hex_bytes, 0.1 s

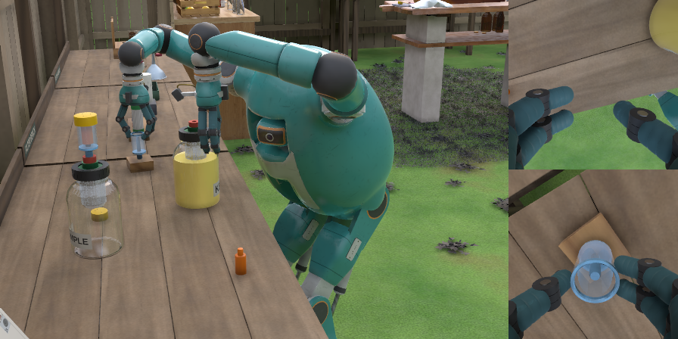R -356 548 1910, 0 100 0, 97 0 -24, 34, tips 0 -26 146, 12 25 146, -12 26 147. L -99 443 1452, 4 100 0, 14 -1 99, 33, tips 0 26 145, 12 -25 146, -12 -25 147. Base. Camera 657, -1 33 94, 100 2 0

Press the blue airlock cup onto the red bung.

7F680C78A800800800D8E80086F7D78007D07E98007AC7E57826FA8527F780F7DBBB9800800800800800800800800800800800800
